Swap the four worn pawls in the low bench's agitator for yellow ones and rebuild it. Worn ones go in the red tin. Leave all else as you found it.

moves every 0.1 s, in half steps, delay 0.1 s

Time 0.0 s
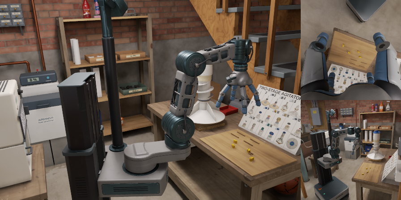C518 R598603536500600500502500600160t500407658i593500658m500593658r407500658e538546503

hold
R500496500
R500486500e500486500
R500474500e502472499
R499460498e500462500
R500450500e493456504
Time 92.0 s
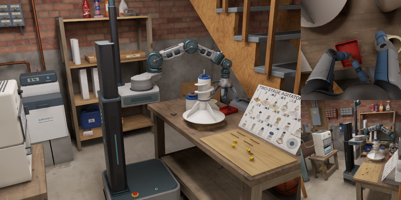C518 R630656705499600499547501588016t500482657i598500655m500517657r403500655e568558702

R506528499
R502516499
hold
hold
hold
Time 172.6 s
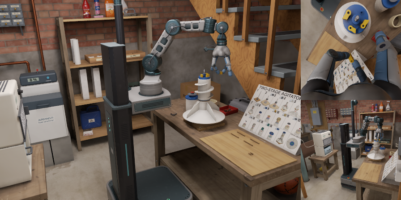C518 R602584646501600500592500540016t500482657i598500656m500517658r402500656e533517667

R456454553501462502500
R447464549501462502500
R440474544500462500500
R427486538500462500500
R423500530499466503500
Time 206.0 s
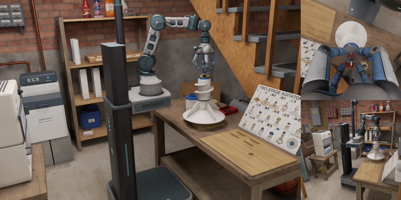C518 R582584658500600500501500600048t500466657i534500657m500533657r467500658e511511672

Rt500512500i488500500m500488500r513500500
Rt500512500i488500500m500488500r513500500
R500500500500510500500t500512500i488500500m500488500r513500500
R500500500500528500500t500510500i488500500m500489500r506500500
R500500500500550500500t500505500i495500500m500494500r506500500
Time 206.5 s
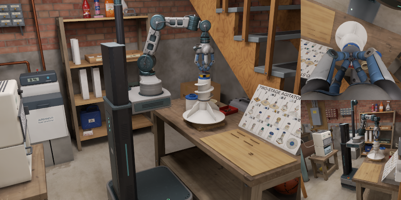C518 R582584658500600500511500599015t500484658i518500658m500518659r484500658e511511672

R500500500500568500500t500503498i496500497m500495497r506500497
R502502499501570502500t500507495i489500493m500488492r513500493
R502502499500560500500t500512493i483500490m500481489r519500489
R502500499500540500500t500512493i482500490m500481489r519500489
hold
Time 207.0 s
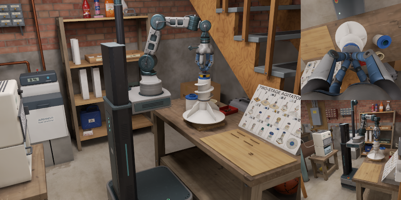C518 R582584657500600499560501580013t500485657i516500657m500517658r485500658e512510673

Rt500509495i486500492m500484491r516500491
Rt500510495i484500491m500483490r517500490
Ri483500491m500481490r518500490
R502498499500512500500t500511494r518500489
R502498499500536500500m500482490
R502498499500562500500
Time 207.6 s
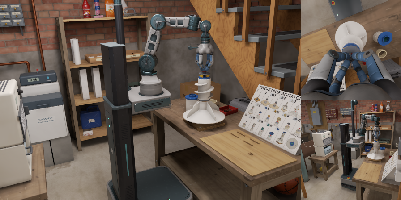C518 R582584657499600500571501571013t500485657i516500657m500517657r485500657e512510673

R503498501499584498500
R503498501499596498500
R502498499502602499500
R502498499502604499500
R502498499500604500500
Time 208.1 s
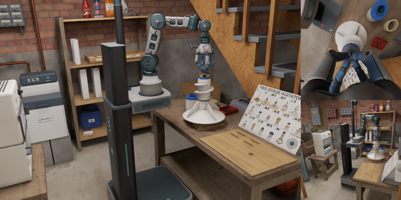C518 R582584658500600500600500492013t500485657i516500657m500517657r485500657e512509673

R504498498500604500500
R504498498500604500500
R504498498499604498500
R504498498499604498500
R504498498500604500500
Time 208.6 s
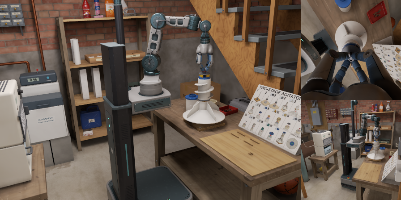C518 R582584658500600500553500415013t500484657i516500657m500517657r485500657e512508674

R504498498502606499500
R504498498499606498500
R504498498499606498500e496504497
R504498498500598500500
R503498496499580498500
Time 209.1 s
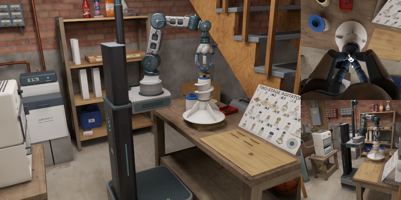C518 R582584658500600500466500406014t500484657i516500657m500517657r485500657e513509673

R504498498500556500500
hold
R503498496500512500500
R501498497499510498500
hold
